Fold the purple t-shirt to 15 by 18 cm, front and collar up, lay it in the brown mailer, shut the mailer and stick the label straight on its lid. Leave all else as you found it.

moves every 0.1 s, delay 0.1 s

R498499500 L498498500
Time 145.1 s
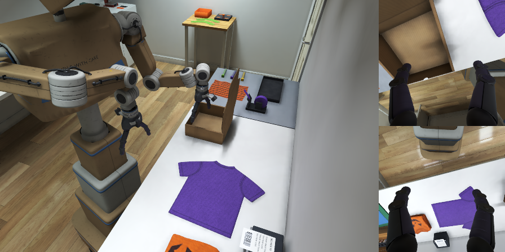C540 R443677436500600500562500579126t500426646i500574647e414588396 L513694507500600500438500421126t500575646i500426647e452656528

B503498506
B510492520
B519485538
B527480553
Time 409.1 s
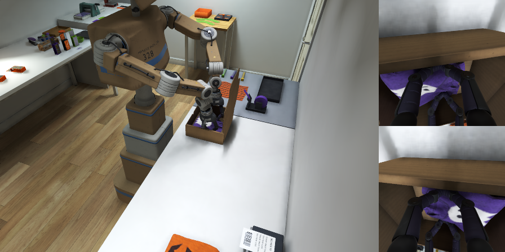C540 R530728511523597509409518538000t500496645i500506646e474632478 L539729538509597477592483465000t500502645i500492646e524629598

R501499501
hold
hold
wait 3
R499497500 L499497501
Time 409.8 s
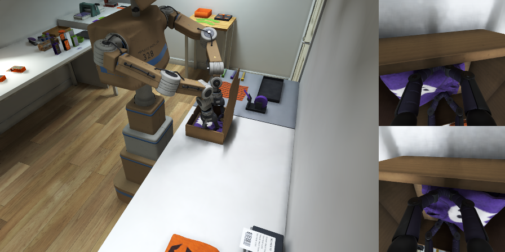C540 R530728511523597509409518538000t500496645i500506646e474632480 L540729538509597477592483464000t500502645i500492646e524629598

R499495500 L499495500
R499493501 L499493500
R499490501 L498490501
R499487500 L499487501
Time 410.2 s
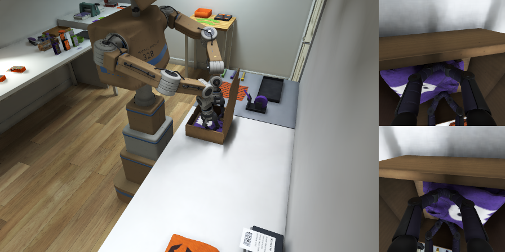C540 R531727511523597509409518538000t500496645i500506646e474632479 L540727538510597477592483464000t500502645i500492646e524628598

R498485500 L499484501
R497482500 L499481501t500478487
R496476500 L497476502
R494471499 L497469502500501500500
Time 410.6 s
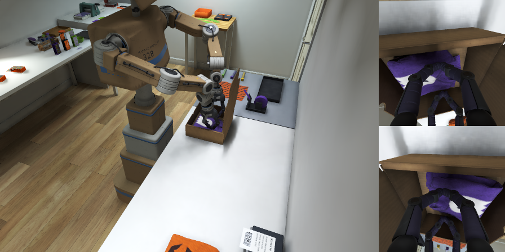C540 R530720511523597509409518538000t500496645i500506646e474628477 L540721538510597477592482465000t500502645i500492646e526624600

R491466499 L496465504t500483489i500530482
R489465499501501499500 L494464506499500499500t500489493i500521489
R487465499501501498500t500521487i500468478 L492464508498500498500t500496497i500511495
R484465499501500497500t500516491i500475485 L491463510497500498500t500501499i500503499
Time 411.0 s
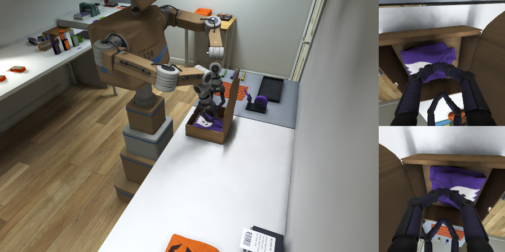C540 R527707510525596510410519539000t500496645i500506646e473621470 L539706540511596476591481464000t500503645i500493646e529615604

R482466499501500496500t500509495i500485492 L489466512497500498500i500502499e507477520
R482466499501500496500t500502498i500495497 L488467514497500498500t500500499
R481468499501500497500t500500499i500498499 L487468515497500498500
R481471499501500497500t500500499 L488471515497500499500
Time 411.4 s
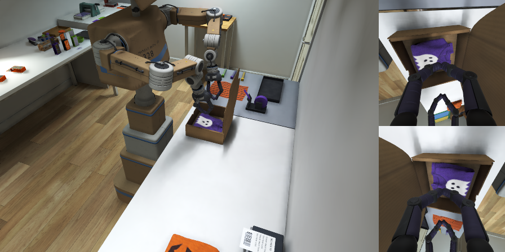C540 R520692509530595511411524540000t500494645i500507646e470614461 L534692545515595471591476465000t500506645i500492646e532605613

R482474500501500497500e492483488 L489474514497500499500t500498499
R484476500e494480492 L490477513498500499500e500492510
R490486500500500499500e497486497 L493486508e500493507
Le499494501
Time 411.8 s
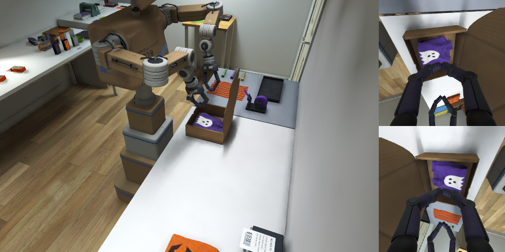C540 R513682509534593512412527540000t500493645i500507646e466607456 L530682550517593468590472466000t500506645i500492646e533599621

R499498500t500502499 Li500503499
hold
hold
hold
R499492496498500501500t500499500i500499499e500489501 L502492504501500499500t500501500i500501499
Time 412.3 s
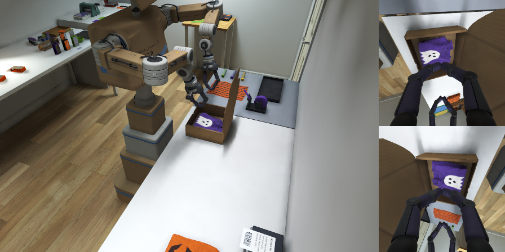C540 R513682509534593512413527540000t500493645i500507646e466605455 L530682551516593468590473466000t500506645i500492646e532597621

R500484490497500502500t500490501i500509501e498478500 L507484507503499499500t500510501i500491501
R501478486496500502500t500479501i500520501e497474501 L510479509504499499500t500520501i500481501
R502477484495500502500t500478501i500522501e497474503 L512478510505499499500t500522501i500479501
R504476482495500503500t500486500e496473504 L516476509505499498500t500515500
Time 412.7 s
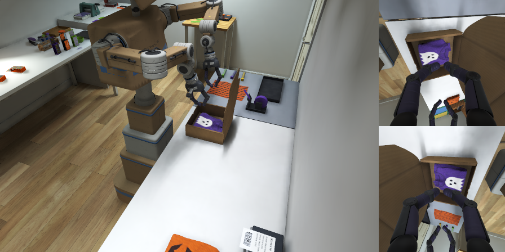C540 R514677505533594508412527539014t500484646i500514647e465598455 L533677553517594471590473466013t500516646i500485647e532593622

R506476481495500503500e496471507 L518476508506498498500t500506500i500493500
R509476481494500503500i500502500e498472510 L519477507506498498500
R511478482493500503500t500501500e500474514 L520479506506498498500e492479491
R514482482493500503500t500501500e503477518 L522482504507498497500t500499500e491480487
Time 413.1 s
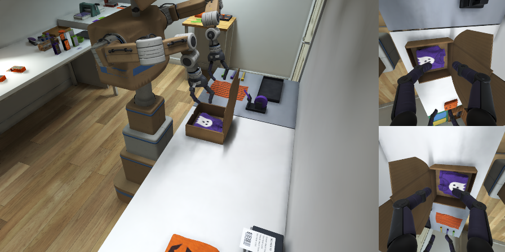C540 R516668497529596501411526537043t500470646i500529647e463586458 L540668556520596479590474466042t500530646i500471647e530586622

R515486483494500503500e505485518 L522485502507499497500e492487484
R518489483495500503500 L522489501506499498500t500499500i500501500e493491483
R519493484496500503500t500501500i500499499 L522493499505499499500e494495483
R521496486498500502500 L522495497503499500500
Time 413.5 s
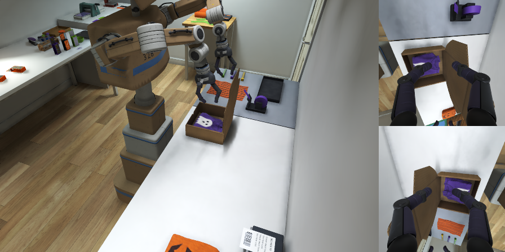C540 R523662489524597493410525535042t500471646i500529647e464579464 L550662558523597488590474465041t500529646i500471647e526579617

R521498487500500502500 L522496495501500501500
R521498489 L522497493501500502500
R522498490500500501500 L522498492
R520499492500500501500 L519498492501500501500
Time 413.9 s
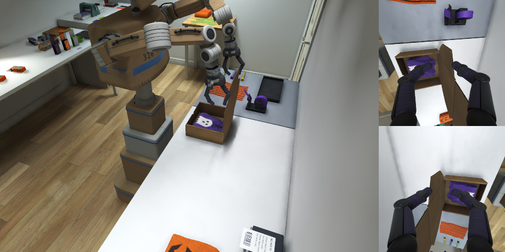C540 R533661484521598492409522534040t500471646i500528646e469580470 L560661556521597492591477465040t500529646i500472647e525580610

R517498494500500501500 L516499493
R509498497 L509499496500500500500
L502498499
hold
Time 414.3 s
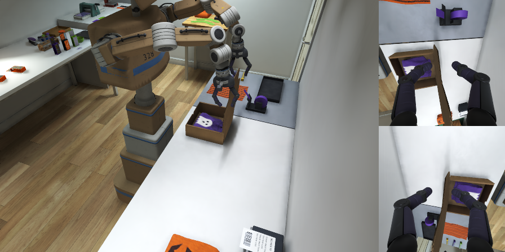C540 R540661481519598493408520534040t500471646i500528646e473583478 L568661553519598493591479465040t500529646i500472647e523582603

hold
R498499500
hold
R498501501t500512500i500489500 L498501501t500488500i500513500
